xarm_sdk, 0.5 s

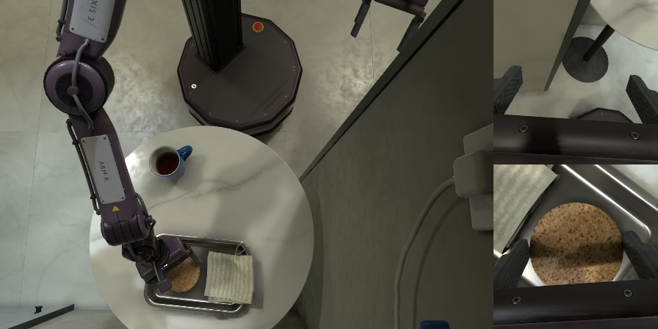R 456 -642 755, 46 -7 -88, -16 -99 0, 98. L 410 79 935, 27 -70 -66, -82 -53 22, 110. Camera 523 -452 1773, -14 12 -98, 70 71 -1
right.set_servo_cartesian([456.2, -641.7, 755.0, 180.0, -27.9, -9.1])
right.set_gripper_position(758)
left.set_servo_cartesian([410.2, 78.7, 935.3, 161.8, -45.9, -44.0])
left.set_gripper_position(850)

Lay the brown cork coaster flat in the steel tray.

right.set_servo_cartesian([455.7, -642.5, 737.1, 179.8, -27.9, -9.1])
right.set_gripper_position(680)
left.set_servo_cartesian([410.3, 78.9, 935.2, 161.8, -46.0, -44.0])
